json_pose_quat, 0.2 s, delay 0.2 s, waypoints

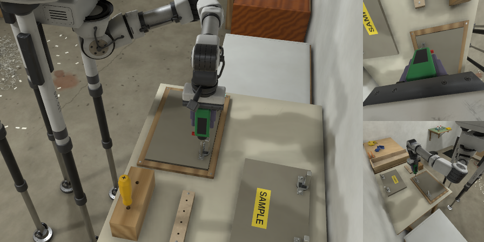R 632 -219 174, 0 0 -100, -100 -6 0, 42. Base. Camera 757 -1049 999, -16 70 -70, 98 22 0
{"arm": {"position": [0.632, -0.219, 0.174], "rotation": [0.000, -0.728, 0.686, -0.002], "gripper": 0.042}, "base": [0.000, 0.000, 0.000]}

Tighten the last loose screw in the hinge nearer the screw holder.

{"arm": {"position": [0.620, -0.211, 0.204], "rotation": [0.000, -0.731, 0.682, -0.001], "gripper": 0.032}}
